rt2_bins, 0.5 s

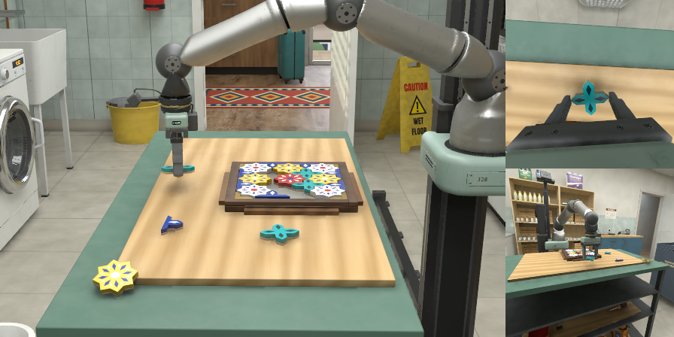R 145 -683 69, 0 0 -100, -99 -14 0, 71. Camera 1588 -478 529, -95 -3 -31, -3 100 -1

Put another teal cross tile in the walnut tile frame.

0 118 210 131 129 128 115 112
